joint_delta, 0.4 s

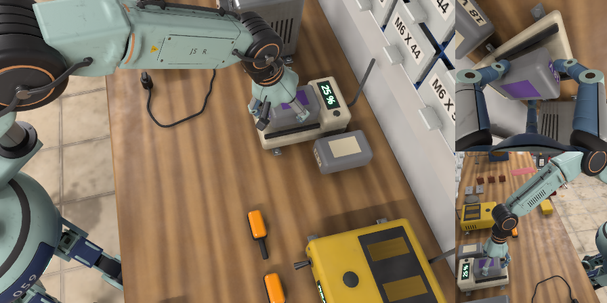R joints -58 45 72 -10 39 -102, 363 589 958, 18 28 -94, -95 28 -10, 77, tips 0 -46 146, 41 24 146, -39 25 146. Torso joints 279. Camera 531 137 1644, -28 37 -88, 84 54 -4

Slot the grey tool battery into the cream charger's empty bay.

R499491513496495503539t500476500i520511500m479510500
